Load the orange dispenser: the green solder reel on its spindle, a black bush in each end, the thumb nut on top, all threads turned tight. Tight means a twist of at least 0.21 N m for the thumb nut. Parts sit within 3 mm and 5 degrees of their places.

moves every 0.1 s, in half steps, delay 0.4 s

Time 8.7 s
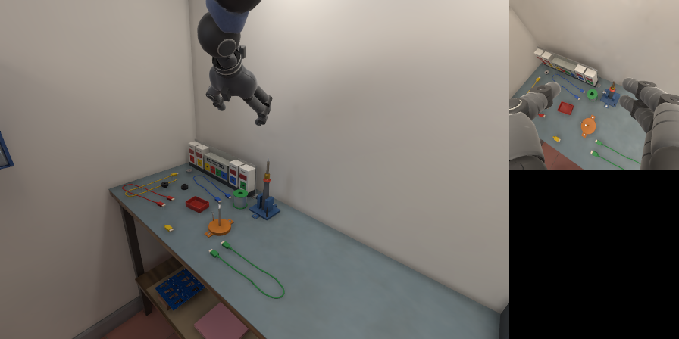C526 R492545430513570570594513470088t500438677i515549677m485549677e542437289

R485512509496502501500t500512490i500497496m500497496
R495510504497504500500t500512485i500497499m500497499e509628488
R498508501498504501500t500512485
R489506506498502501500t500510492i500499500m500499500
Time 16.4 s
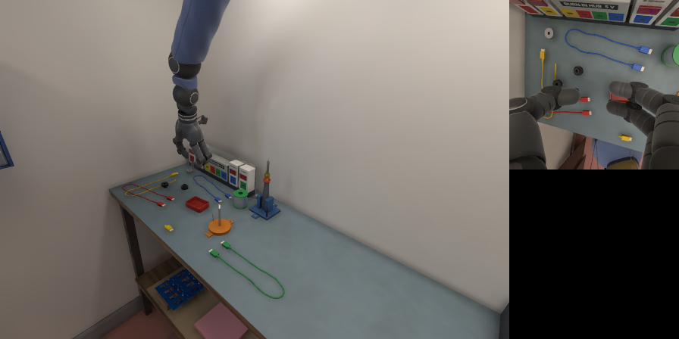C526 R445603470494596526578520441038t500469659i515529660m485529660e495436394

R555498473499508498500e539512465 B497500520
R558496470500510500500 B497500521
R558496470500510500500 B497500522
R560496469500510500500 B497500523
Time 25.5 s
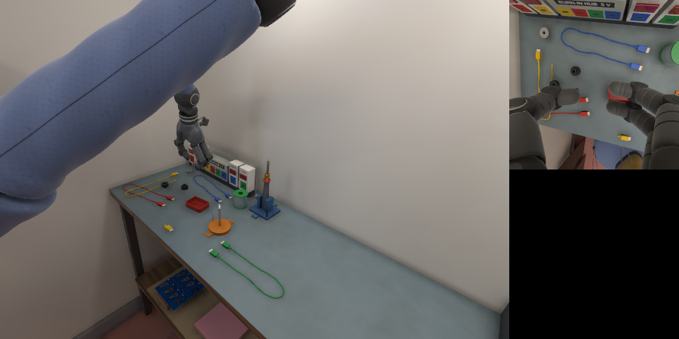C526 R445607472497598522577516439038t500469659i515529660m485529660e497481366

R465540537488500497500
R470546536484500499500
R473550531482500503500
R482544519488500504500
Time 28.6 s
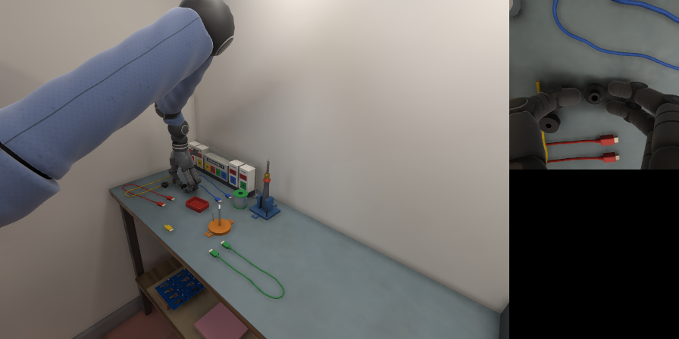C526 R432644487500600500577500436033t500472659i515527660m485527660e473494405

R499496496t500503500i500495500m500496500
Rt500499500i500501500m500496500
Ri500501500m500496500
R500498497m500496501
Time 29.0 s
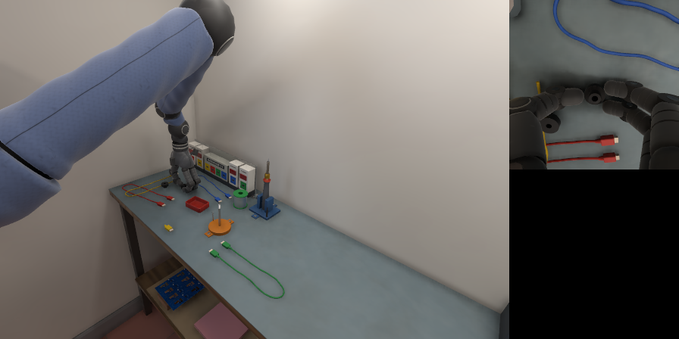C526 R432644487500600500577500436025t500475658i515522660m485522660e473494405

Rt500501500m500501500
R499498498t500503500i500498500m500500499
Rt500505499i500498499m500500499
Ri500497499m500498499
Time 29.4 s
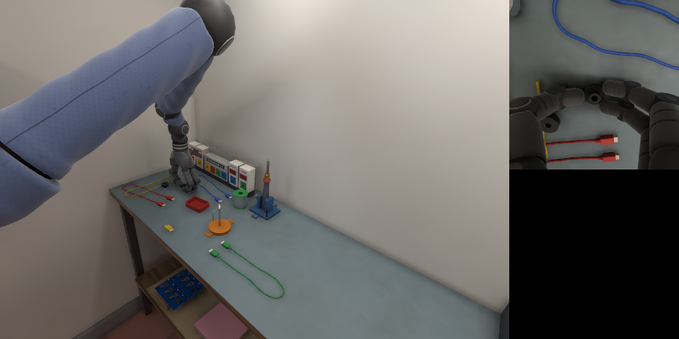C526 R432644487500600500577500436023t500474658i515521660m485518660e473494405

hold
hold
R499478496
R502458493503502500500
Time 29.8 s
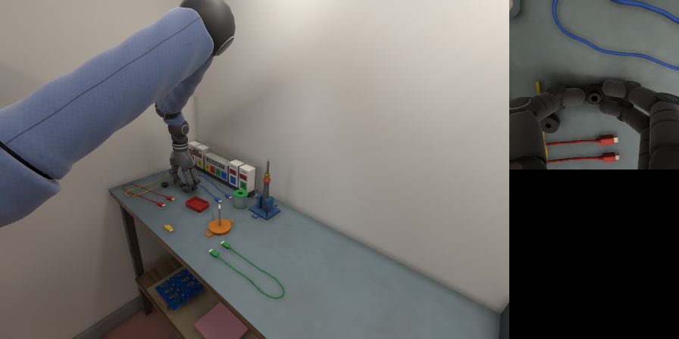C526 R432644487500600500577500436021t500476658i515520660m485518660e473494405

R510440480513508497500t500502500m500498500e548496455
R519436462521514494500e571498432
R526442452525516493500t500502499
R526454452525516493500m500498499
R526464452526518495500t500503498
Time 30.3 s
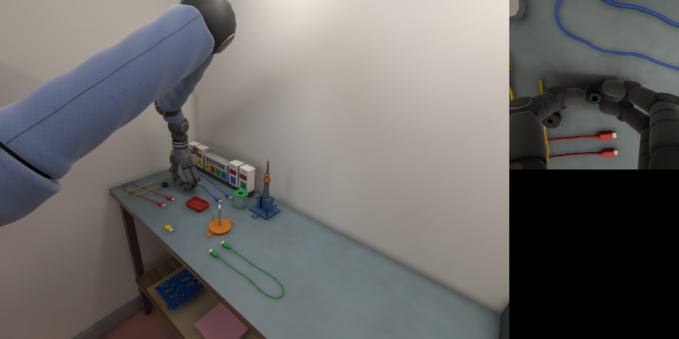C526 R433638486500600502576501435021t500476658i515520660m485518660e478491399

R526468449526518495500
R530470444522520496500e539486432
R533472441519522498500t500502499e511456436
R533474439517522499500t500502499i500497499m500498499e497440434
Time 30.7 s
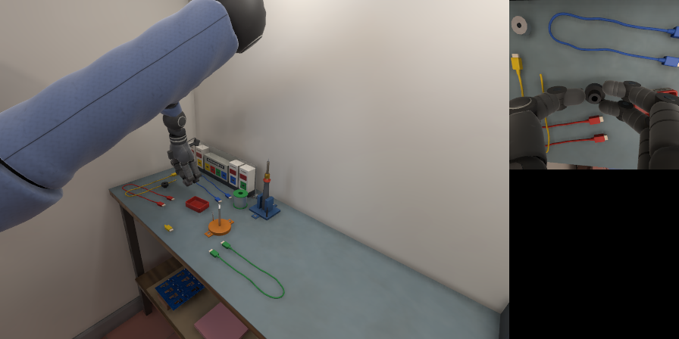C526 R438627477505598520568511428021t500476659i515520660m485518660e494491381

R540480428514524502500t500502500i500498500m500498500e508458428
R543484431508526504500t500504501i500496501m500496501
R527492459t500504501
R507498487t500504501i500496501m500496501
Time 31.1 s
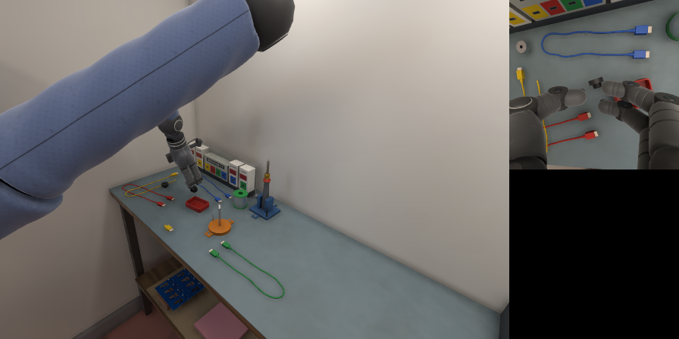C526 R445622466511593535557523421017t500478657i515518659m485516659e498483366

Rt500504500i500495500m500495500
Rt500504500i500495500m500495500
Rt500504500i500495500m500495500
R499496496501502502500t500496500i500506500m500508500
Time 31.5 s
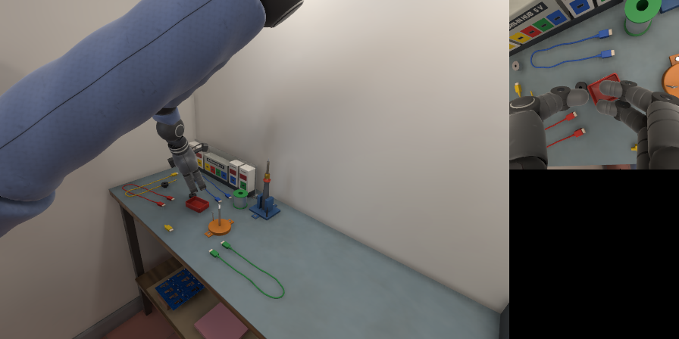C526 R452620455514591539545529416010t500482658i515515660m485513660e501480356

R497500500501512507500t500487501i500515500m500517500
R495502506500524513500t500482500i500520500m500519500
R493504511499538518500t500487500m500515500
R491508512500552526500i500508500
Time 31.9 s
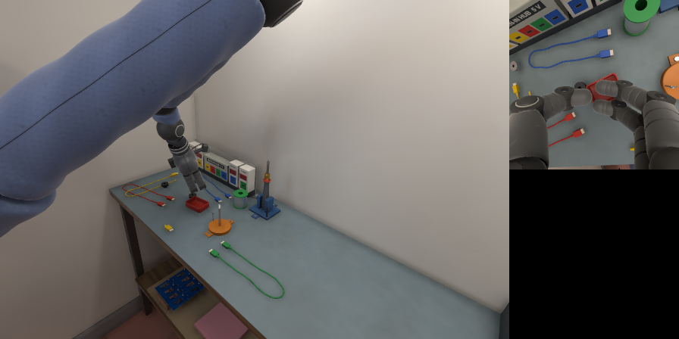C526 R452620455515591538545528415000t500487658i515510660m485508660e501480356

R489510516498562530500
R489510516496566531500
R488510517495568529500e512538526
R489510516495570529500e511536524
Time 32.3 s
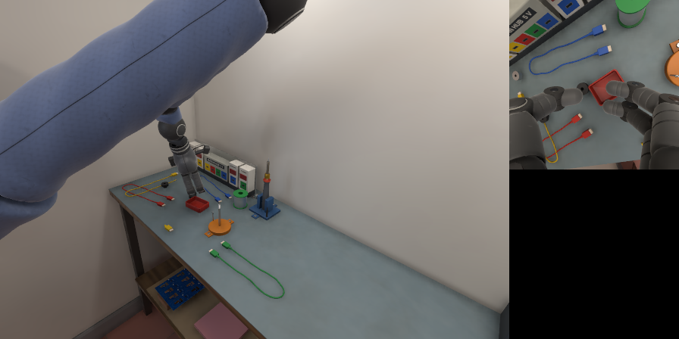C526 R451621457512593535522531408036t500470659i515529660m485527660e503484359

R488508517494570528500
R489510516492570526500
R489512516491570525500
R489512516490568523500
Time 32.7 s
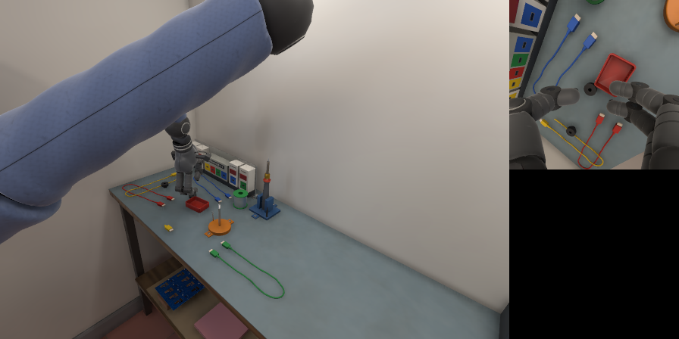C526 R449624461507596527469528409039t500469659i515530660m485530660e505491364

R490512513491562517500
R491512512493552513500
R493514508495536509500
R495514504495522506500
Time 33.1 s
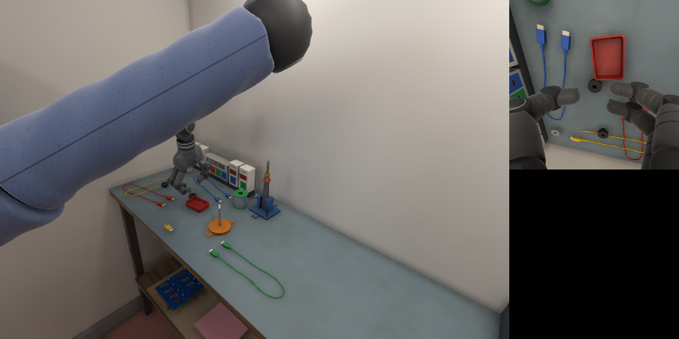C526 R446627465500598519423512437039t500469659i515530660m485530660e507499369

R497508500498510504500
hold
hold
hold
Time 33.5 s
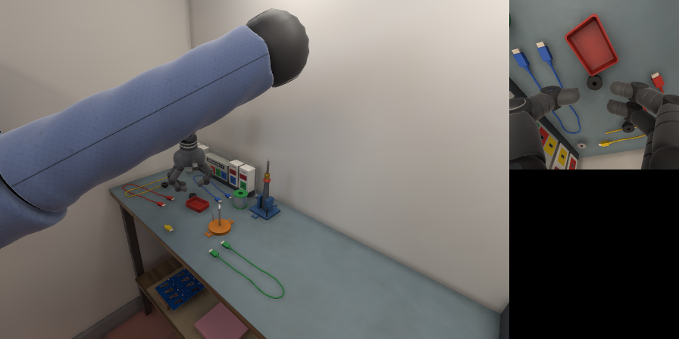C526 R445631467496599514406501466039t500469659i515530660m485530660e507504373

hold
R499510498
R497524500
R496534501
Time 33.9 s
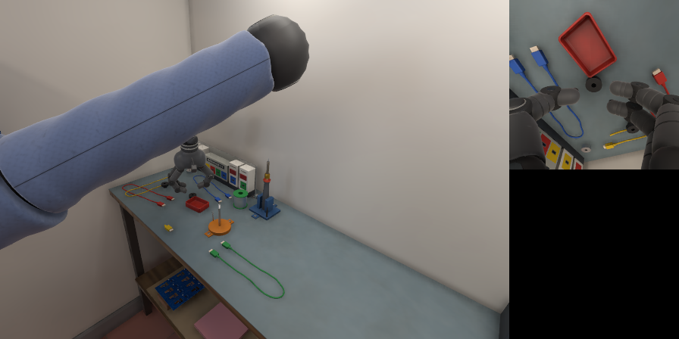C526 R445632467495599513405500468039t500469659i515530660m485530660e507505373

R496534501
R498530497
R499520496
R498508497
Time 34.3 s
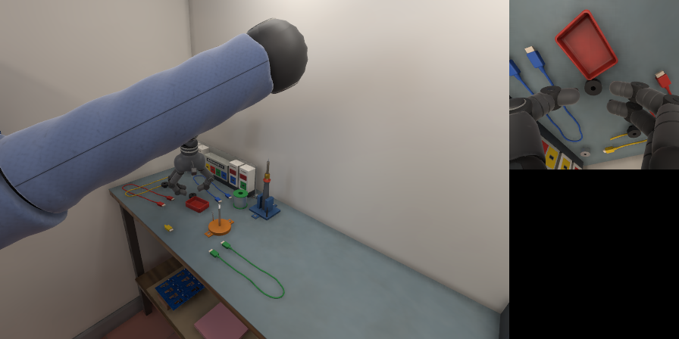C526 R444636468495599513405500468039t500469659i515530660m485530660e507507375

R499500498
hold
hold
Rt500506500i500496500m500496500
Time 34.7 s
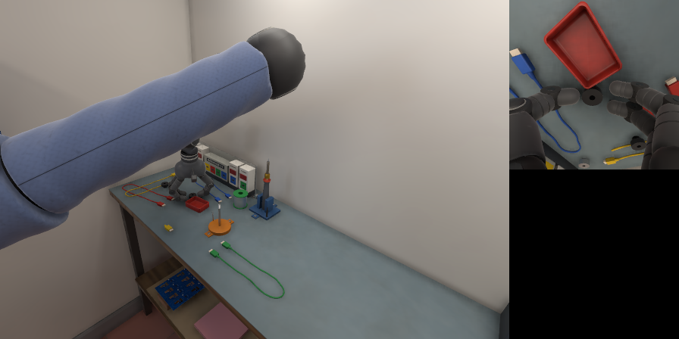C526 R444642468495599513405500468039t500469659i515530660m485530660e507509377

Rt500507500i500495500m500495500
Ri500495500m500495500
Ri500495500m500495500
Ri500495500m500495500
Rt500501500i500495500m500495500
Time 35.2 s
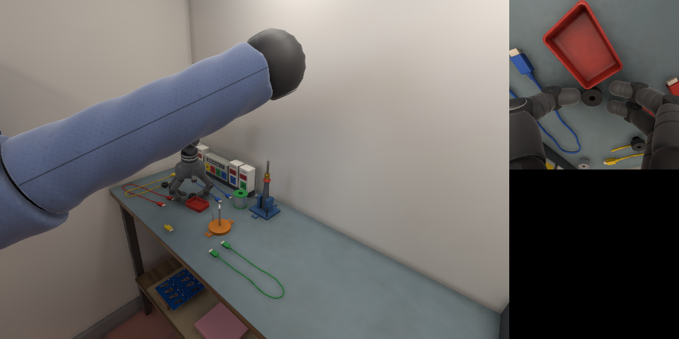C526 R444642468495599513405500468032t500473659i515527660m485527660e507509377

Rt500503500i500495500m500498500
Rt500498500i500495500m500501500
Ri500495500
Ri500495500
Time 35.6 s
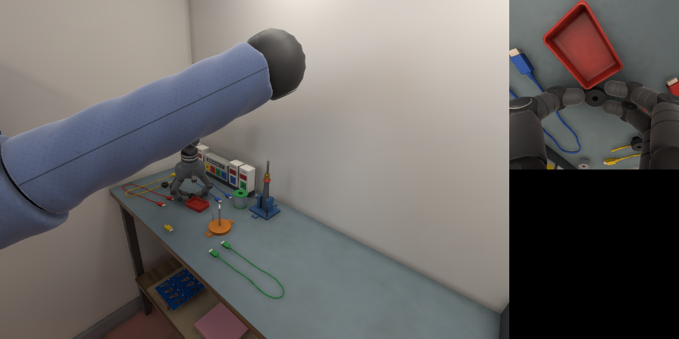C526 R444642468495599513405500468024t500475659i515522660m485522660e507509377

Rt500502499i500500499m500499499
Rt500505499i500499499m500497499
Rt500504499
hold
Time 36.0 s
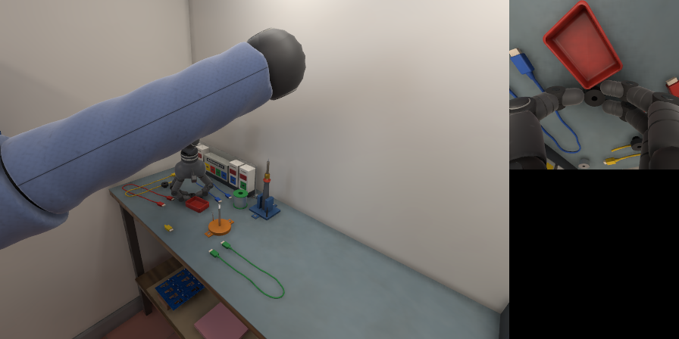C526 R444642468495599513405500468024t500474659i515516660m485523661e507509377

Rm500497499
Rt500502499
Rm500496499
R499494498t500503499i500498499
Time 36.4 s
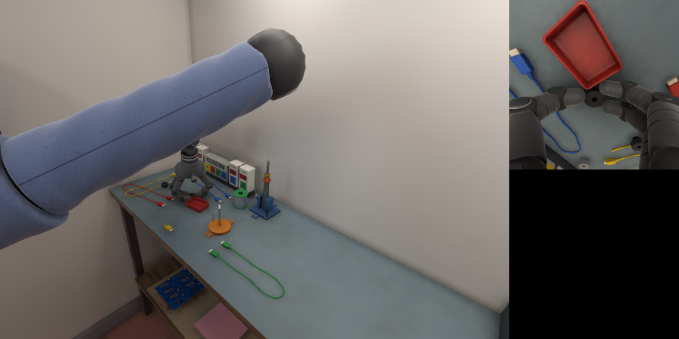C526 R444642468495599513405500468021t500476658i515516660m485522660e507509377

R499478498
R499458498
R508438491501496494500m500496498
R522428480501490489500t500503499e494454472
R547432463501480482500e497448457
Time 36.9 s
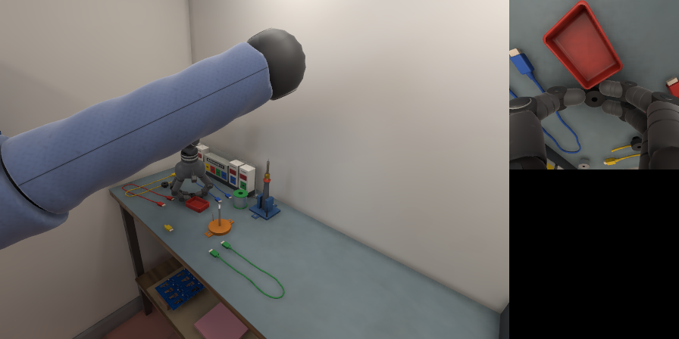C526 R444641468495599513405500468020t500477658i515516659m485522660e507509377

R570444446500470474500t500504498i500498499m500495498e501448446
R579450439501466472500e499444440
R581452438500466470500
R582454436498466468500
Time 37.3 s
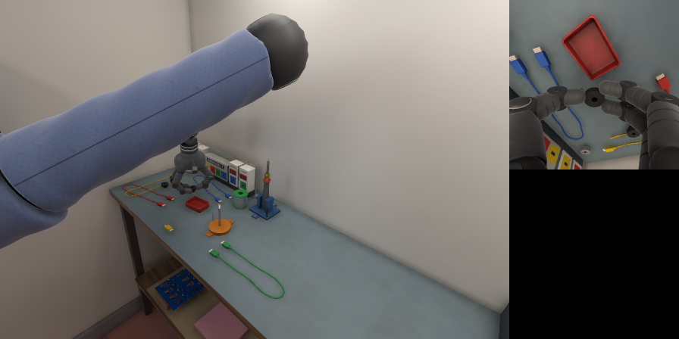C526 R448629465500599514407505463020t500477658i515516659m485522660e507499369

R585458437495466468500
R587464435493468468500
R588472434491470469500
R590482433490470470500e485458448
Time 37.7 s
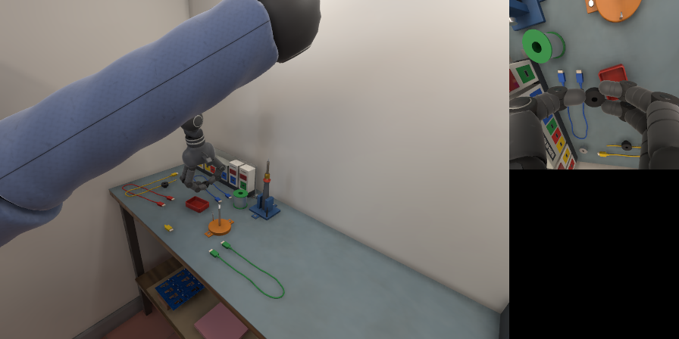C526 R465619453516597517422523442019t500477658i515515659m485521660e506487355

R593490433488470471500e488464449
R593496431486472473500e492474453
R593502431485472474500e496480455
R593508431483474475500e498484461
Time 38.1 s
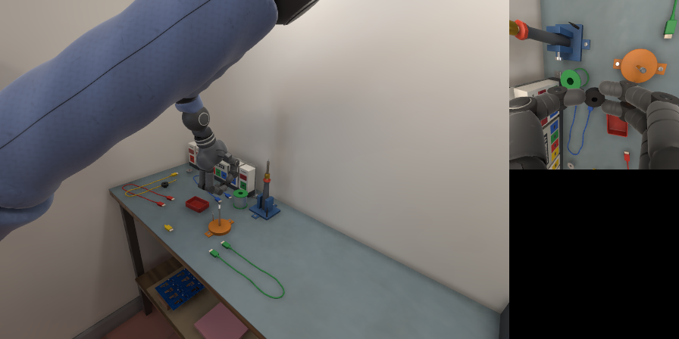C526 R484612439532593519444535424019t500477658i515515659m485521660e504476341

R594510432484474477500e497488464
R594508432483476475500e499490466
R593508431483476475500e500494470
R590510433483478475500
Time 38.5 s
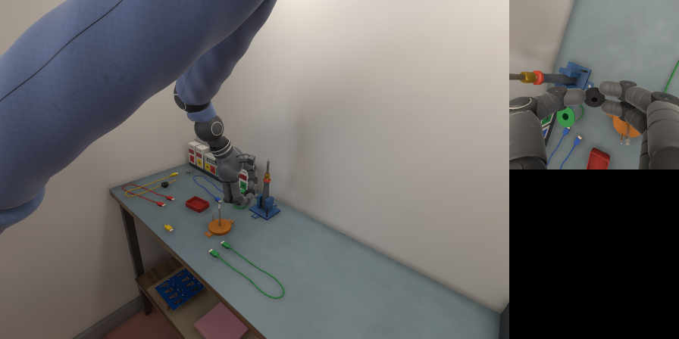C526 R505613425545587518469535411019t500477658i515515659m485521660e502471330

R588510434483480475500
R585512437486484475500
R582512439489488476500
R579514442490490475500
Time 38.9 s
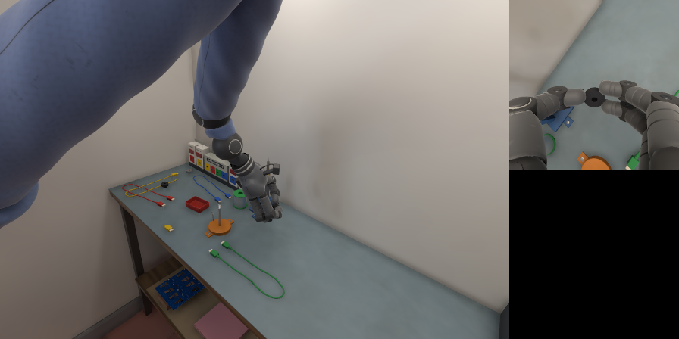C526 R526615411556581518492527404019t500477658i515515659m485521660e501468322

R577514443492492473500
R574516445495494474500
R572516446496496472500
R571516448496498472500
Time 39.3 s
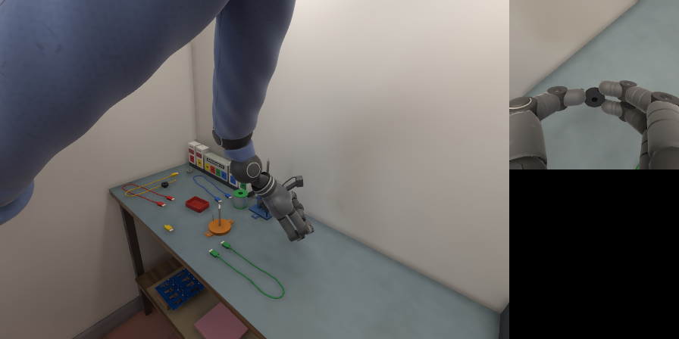C526 R545618398568572517507517402019t500477658i515515659m485521660e501468319

R569518449498500474500
R568518450499500473500
R568518450499498473500
R569518449499498473500e529548528
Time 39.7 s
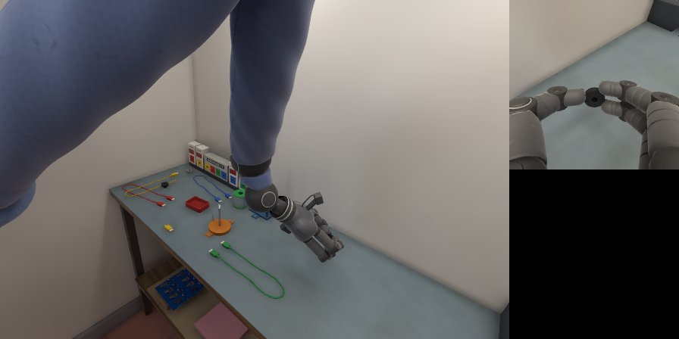C526 R561622386579558518514510402019t500477658i515515659m485521660e504472320

R569518449499500473500
R569518452499500473500
R567518453498500474500
R553522461498500478500
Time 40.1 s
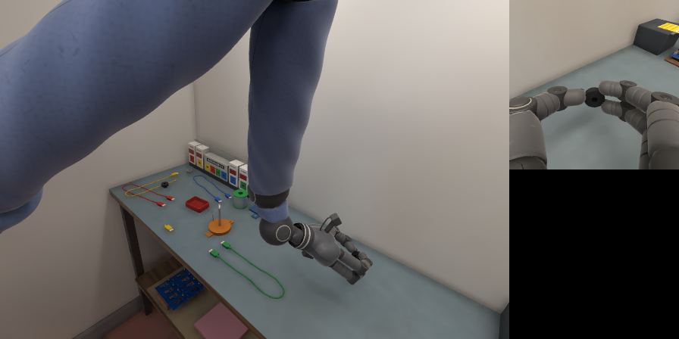C526 R577626375589542518517506402019t500477658i515515659m485521660e509478325

R536524472499500486500e528558526
R518524484499500493500
R505520494
R499518498
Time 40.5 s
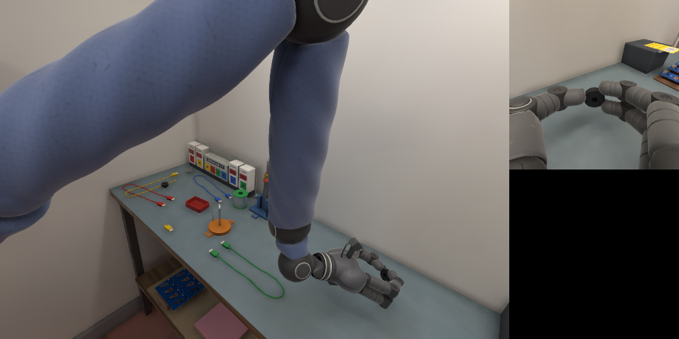C526 R592630365595525518518501402019t500477658i515515659m485521660e514489334

R497516500
R497510500
hold
hold
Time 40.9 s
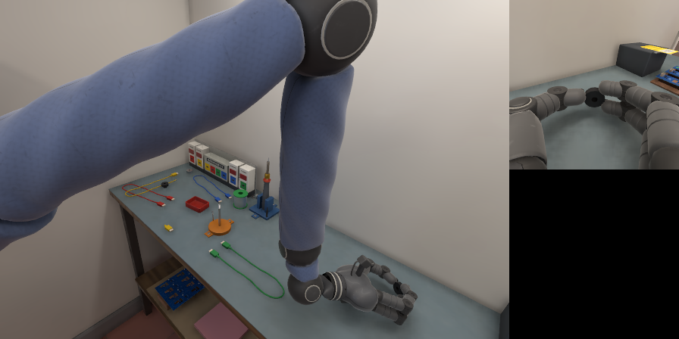C526 R596635362596521518518500402019t500477658i515515659m485521660e517495336

hold
hold
hold
R497498502
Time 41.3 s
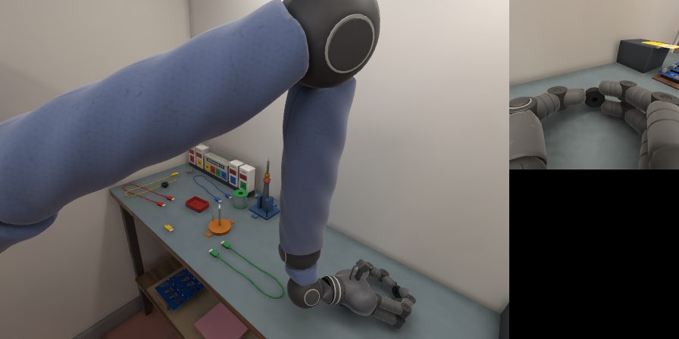C526 R596637362596521518518500402019t500477658i515515659m485521660e518497336

hold
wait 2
Rt500504499i500498500m500502499
Rm500505502
hold
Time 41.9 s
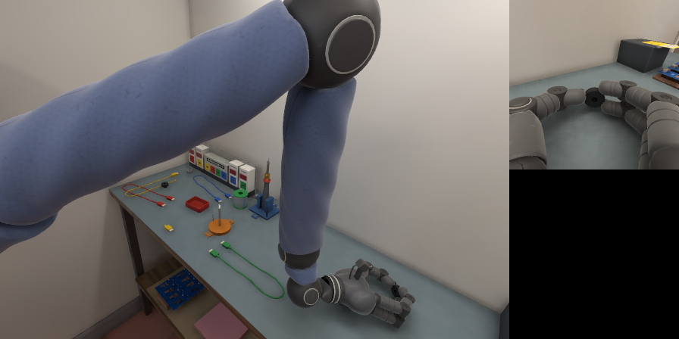C526 R595637363596521518518500402019t500477658i515515659m485521660e518497335

Ri500497499
Rm500501501
Rt500501500
hold
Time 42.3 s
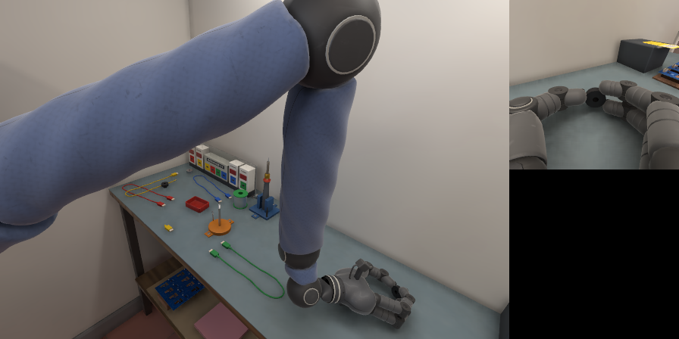C526 R595637363596521518518500402020t500479658i515516660m485526662e518497335

hold
hold
R485496497t500501500i500499500
R469498493t500500499i500500501
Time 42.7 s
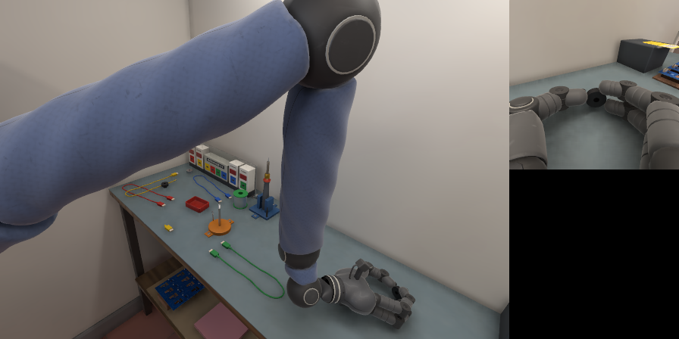C526 R595637363596521518518500402020t500479658i515516660m485527662e518497335

R457498490t500498500i500502500m500502500e521528461
R451498490t500497500i500503500m500503500e526538455
R450496491500500503500t500496500i500504499m500505500e514522469
R451492492499500508500t500490501i500514499m500509499e498494478
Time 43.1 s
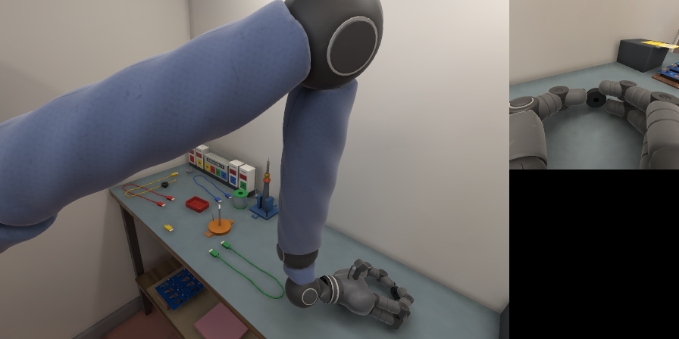C526 R592637362596521518518500402020t500479658i515516661m485527662e519497333

R463488491497502512500t500487502i500517501m500510503e482462499
R478484494498502514500m500505500e466440531
R487484500497500515500m500501499e458434540
R487486503497500515500m500498498e461438528
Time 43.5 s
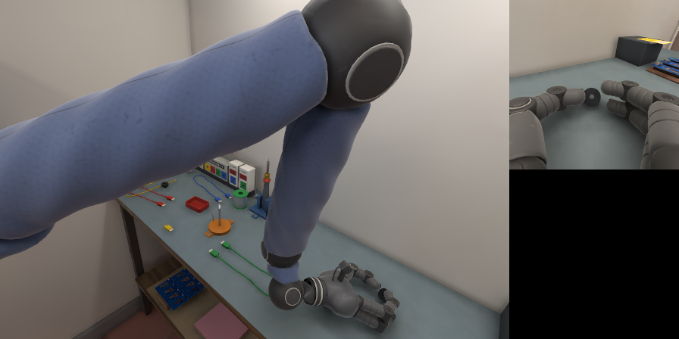C526 R582637360595524518518500402030t500474658i515521660m485532662e521499323

R488484501498500517500e462444517
R492482499498500520500e459440506
R498480501495500532500e449424489
R507478502492498542500
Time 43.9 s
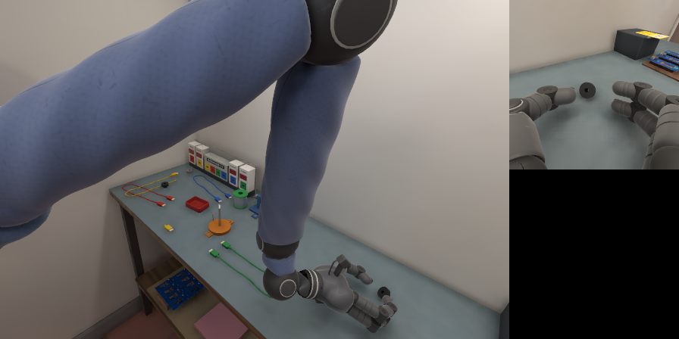C526 R579635359593534516517500402050t500463660i515535661m485536662e514487326

R511476501492498549500
R513478500492498552500
R514476502492500552500
R514476502491500550500
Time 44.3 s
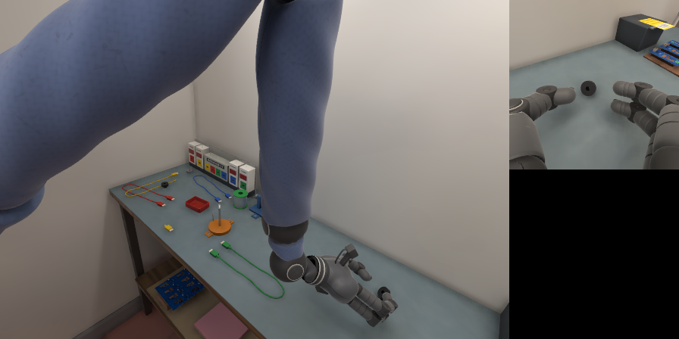C526 R579632360584553514517500401050t500463660i515535661m485536662e503471324

R515478503491500550500
R514480502492500549500
R513482500493500546500
R510484500492500539500
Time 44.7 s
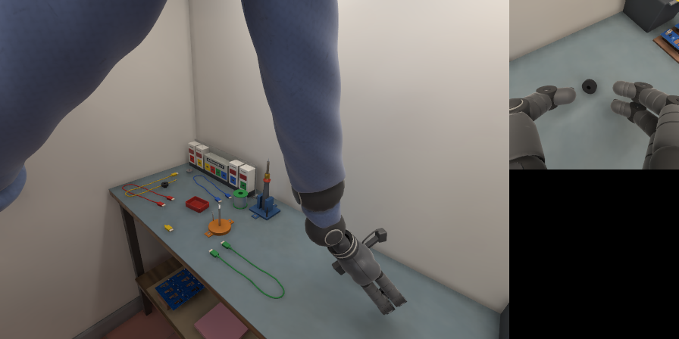C526 R581629360559580511518500402050t500463660i515535661m485536662e494460316

R508488501493500531500
R504490502496500521500
R500494500499500511500
hold
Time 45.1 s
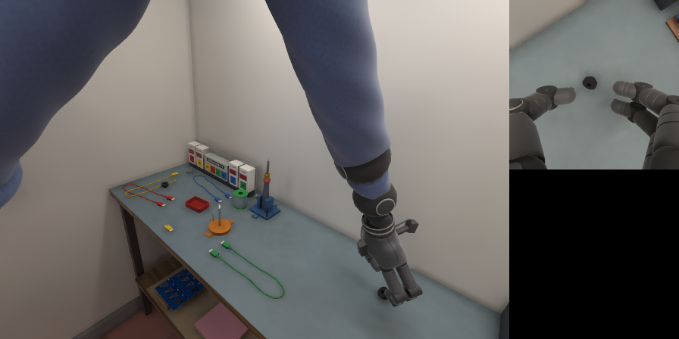C526 R584626360531595506518500402050t500463660i515535661m485536662e494460314

hold
hold
hold
R504498495501506504500t500502499i500499499m500499498
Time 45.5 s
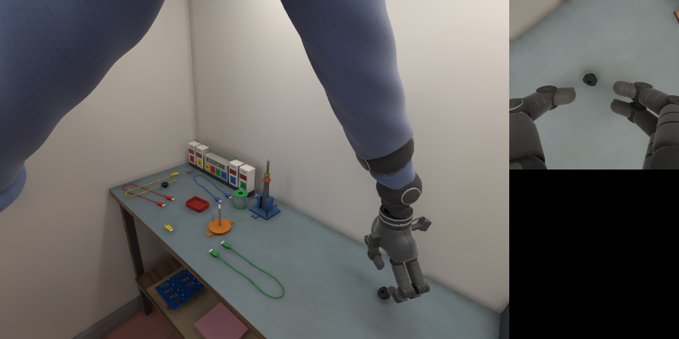C526 R584625361521598504518500402050t500463660i515535661m485536662e495461315

R510500490501514507500t500505499i500496499m500495498
R516502485501522512500t500501499i500501500m500501500
R520504480501528514500t500501499i500499500m500499500
R523504477502530516500t500501499i500497499m500497499
R521506478501530517500t500498502i500499499m500499499
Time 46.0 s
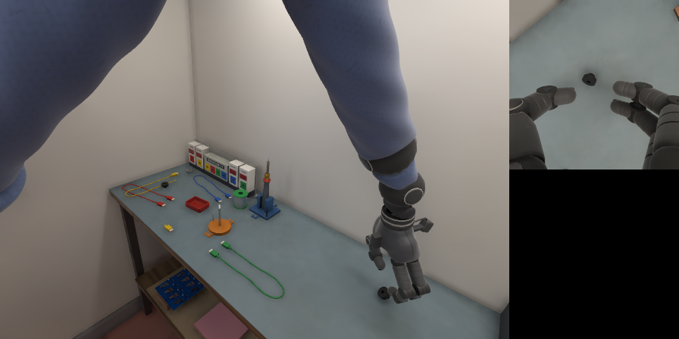C526 R585625360518598503513501401047t500465659i515534661m485534661e496462315

R520514480499530516500t500501501i500495499m500495499
R519522482497528512500t500502500i500499500m500499500
R511536489499518508500i500499500e540552502
R504544495500508503500e535550503
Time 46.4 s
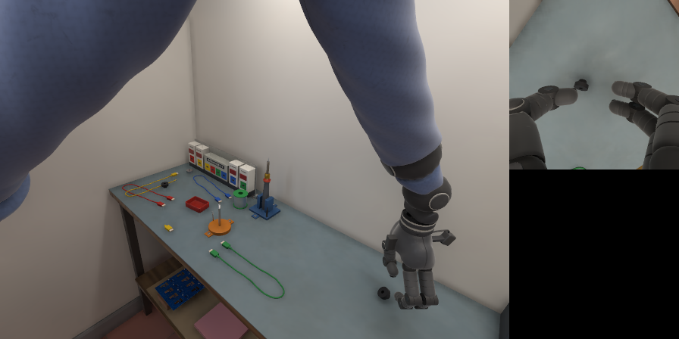C526 R590627355507600502491502400044t500466659i515532660m485532660e502468312

R500544497e529542508
R499534498e524534512
R497516500
hold
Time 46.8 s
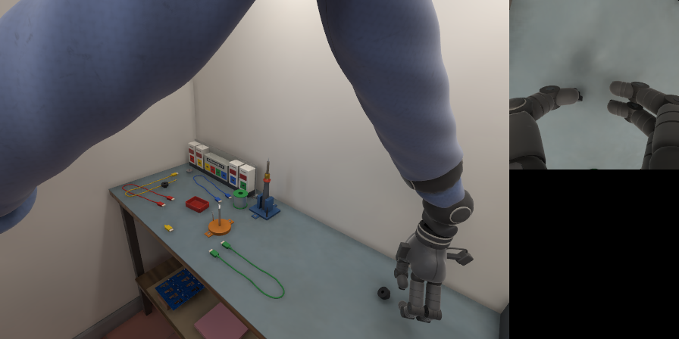C526 R592635353500600501477501403041t500467659i515530660m485531660e508477311

R498496501
hold
hold
hold
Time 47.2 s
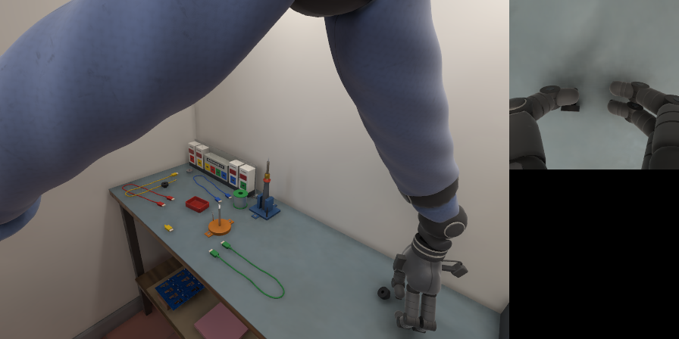C526 R593640353500600500477500403041t500468659i515530660m485531660e510479311

R488498501
R480498503
R478496504
R478496504
R478498504
